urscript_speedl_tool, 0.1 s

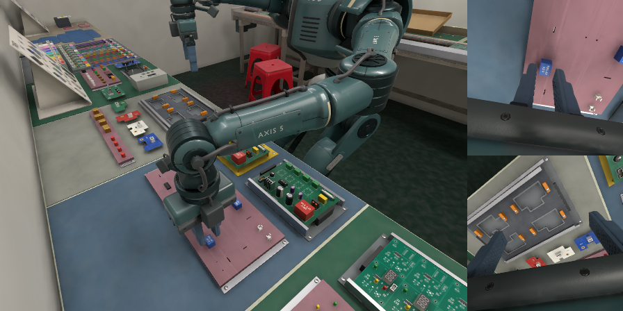R -144 249 781, 0 100 0, 29 0 -96, 110. L -65 408 267, 1 100 -1, 81 0 59, 23. Base. Camera 454, -2 63 77, 100 4 0

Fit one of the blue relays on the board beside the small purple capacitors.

speedl(in_tool([0.000, 0.000, 0.000, 0.00, 0.00, 0.00]), a=5) # right
rq_move(0) # right
speedl(in_tool([0.001, -0.001, 0.019, 0.00, 0.00, 0.00]), a=5) # left
rq_move(203) # left
set_base([0.000, 0.000, 0.00])
